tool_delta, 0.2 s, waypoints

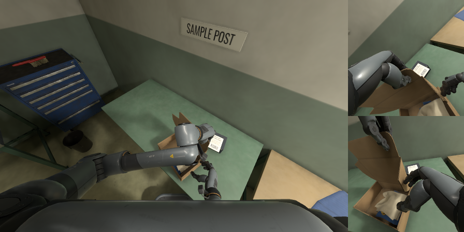R 126 643 156, -49 67 55, 78 5 63, 59, tips 17 8 124, 27 83 124, 6 85 125, -16 85 121. L 155 527 259, 11 99 9, -80 14 -58, 0, tips 17 -37 123, 24 -51 124, 6 -52 123, -13 -52 121. Base. Head 0 52. Camera 836, 0 79 61, 100 0 0

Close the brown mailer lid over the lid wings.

R508499507502500500499t500500500i500498500m500500500r500500500 L501501501500500500500t504482493i499511495m500502498r500504498 B500500500
